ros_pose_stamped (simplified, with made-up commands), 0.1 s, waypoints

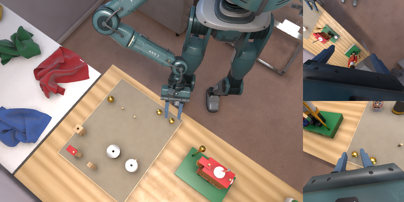R 399 -213 820, 71 0 -71, 0 -100 0, 40. L 513 205 1315, 0 0 -100, 0 100 0, 110. Base. Camera 685 -266 1767, -34 -4 -94, -10 99 0
right_pose: {position: {x: 0.3993, y: -0.2128, z: 0.8195}, orientation: {x: -0.924, y: 0.001, z: -0.381, w: 0.001}}
right_gripper: {position: 0.0398}
left_pose: {position: {x: 0.5127, y: 0.2051, z: 1.3151}, orientation: {x: 0.000, y: 1.000, z: 0.000, w: 0.001}}
left_gripper: {position: 0.1100}
base: {forward: 0.0000, left: 0.0000, turn_left: 0.000}

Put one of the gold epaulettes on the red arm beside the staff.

right_pose: {position: {x: 0.4107, y: -0.2117, z: 0.7995}, orientation: {x: -0.924, y: -0.006, z: -0.381, w: 0.003}}
left_pose: {position: {x: 0.5124, y: 0.2046, z: 1.3156}, orientation: {x: 0.000, y: 1.000, z: 0.000, w: 0.001}}
base: {forward: 0.0000, left: 0.0001, turn_left: 0.000}
